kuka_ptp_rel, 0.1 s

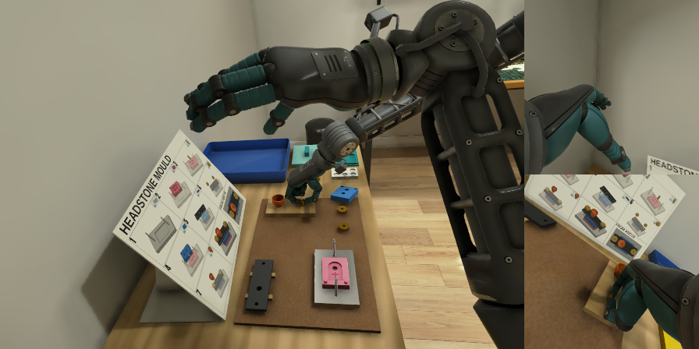R joints 12 55 -37 93 31 -41 37, 524 -374 849, 0 0 -100, 100 0 0, 0, tips 18 35 105, 19 57 108, 6 43 70, -10 40 62. L joints 37 5 -48 121 -41 -95 81, 559 30 1296, 81 -15 -57, -52 -64 -57, 96, tips 15 12 123, 21 -106 124, 4 -106 125, -13 -107 122. Torso joints 560. Camera 465 371 1435, 18 -83 -53, -98 -14 -13

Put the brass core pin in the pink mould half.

R: SET_index({index_x 0.0, index_y -1.3, index_z -0.5})
R: SET_middle({middle_x 0.1, middle_y 0.1, middle_z -1.9})
R: SET_ring({ring_x 0.0, ring_y 1.0, ring_z -1.0})
